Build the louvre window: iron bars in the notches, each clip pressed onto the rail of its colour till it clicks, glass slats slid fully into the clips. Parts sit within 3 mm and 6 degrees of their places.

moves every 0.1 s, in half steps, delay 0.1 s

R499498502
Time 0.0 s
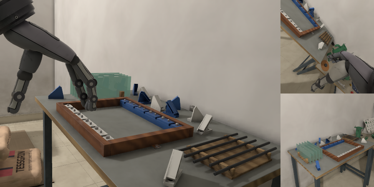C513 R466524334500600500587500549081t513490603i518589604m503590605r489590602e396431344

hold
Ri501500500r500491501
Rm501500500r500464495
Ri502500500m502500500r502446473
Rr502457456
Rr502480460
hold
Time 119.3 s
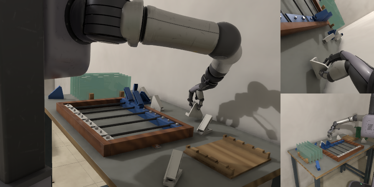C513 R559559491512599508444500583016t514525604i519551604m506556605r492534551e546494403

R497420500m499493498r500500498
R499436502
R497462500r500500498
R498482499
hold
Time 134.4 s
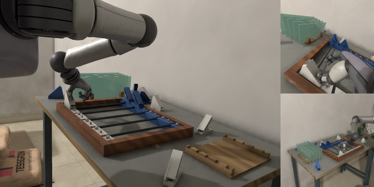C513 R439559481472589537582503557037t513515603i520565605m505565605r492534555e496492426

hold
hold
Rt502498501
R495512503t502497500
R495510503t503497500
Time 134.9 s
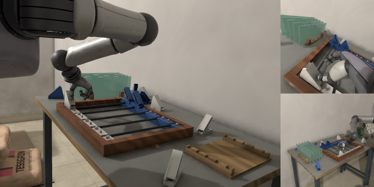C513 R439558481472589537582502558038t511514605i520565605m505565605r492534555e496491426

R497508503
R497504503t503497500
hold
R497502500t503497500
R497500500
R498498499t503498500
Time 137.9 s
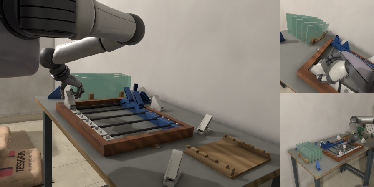C513 R430558482477591534583500556040t513513605i520565605m505565605r492534555e487492432

Rt500512500i500489500
Rt500504499i500498500m500498499
Rt501507498i499498499m500497498r500500498
Rt501510497i499496499m500496498
R497498500r500500497
R500494500t501510497i499494498m500494498
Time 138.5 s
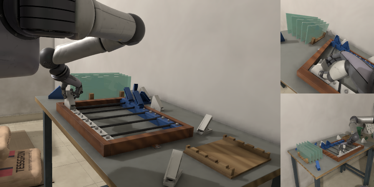C513 R430558482477591534583500556020t513523604i520556605m505556605r492534554e487492432

Rr500500498
R500494500r500500498
R498494499t501511497i500495499r500500498
hold
Rr500500498
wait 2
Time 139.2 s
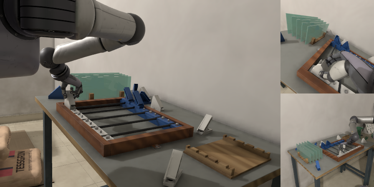C513 R430558482477591534583500556020t512523604i520556605m506555605r492534549e487492433

Rt501506499i500497499m500497499
Rt501500500i499500500m500499500r500500501
Rt500498500i500502500m500502500
Rt500497500i500503500m500503500
Rt500497500i500504500m500504500
Rt500494500i500507500m500507500r500500502
Rr500500503
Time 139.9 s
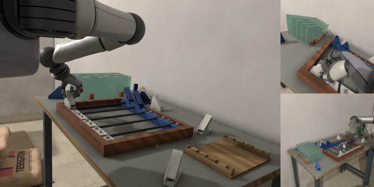C513 R430557482477591534583500556026t512520604i520559605m506558605r492534550e487491432

Rt501496500r500500504
Rr500500503
Rr500500503
R501488496t500499500
R507468488e515486491
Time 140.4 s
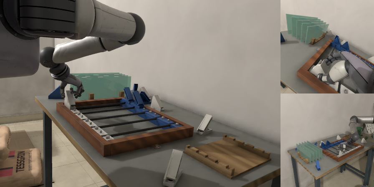C513 R430557482477591534583500556037t513515604i520564605m506564605r492533555e488491432

R517448485e525476484
R529436490
R552440506
R583462528500498500500
R609480544
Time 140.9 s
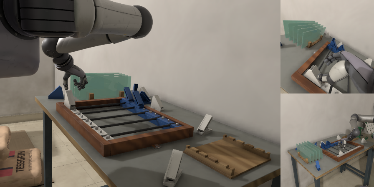C513 R437546481477591534583500556038t513514604i520564605m506564605r492534556e496484426

R622492552500498500500e564488436
R625496555500498500500e553494440
R625498555e548500444
R624498554501498498500
R624498554501498498500
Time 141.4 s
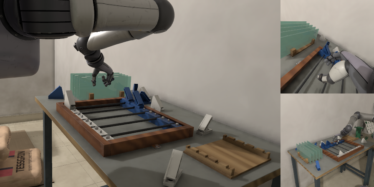C513 R464544492476591533582500558038t513514604i520564605m506564605r492534556e508482413

R624498554501496498500
R625496555
R624496554500498500500
R624496554500498500500e503510497
R623496555e497516503
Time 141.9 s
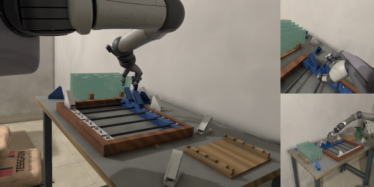C513 R490544503476591533580500559038t513514604i520564605m506564605r492534556e511482409

R621498554
R613504550501498498500
R603514544
R582526535501498498500
R557536525
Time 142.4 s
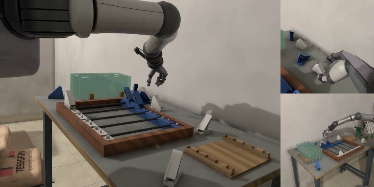C513 R516545514475591532579500561038t513514604i520564605m506564605r492534556e508486413

R531540515
R513534506
R502522501
hold
hold
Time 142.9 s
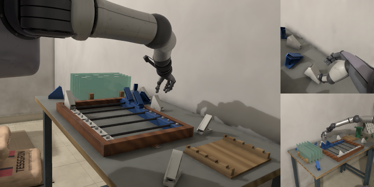C513 R524553518475591533579500561038t513514604i520564605m506564605r492534556e505492417

hold
hold
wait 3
R497496497
hold
R497496497
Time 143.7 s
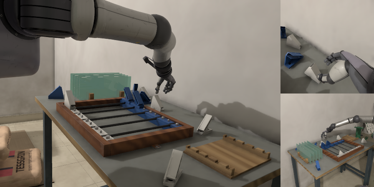C513 R524553518475591533579500561038t513514604i520564605m506564605r492534556e505493418

hold
hold
R493512505
R490528510
R485540516
R485542519
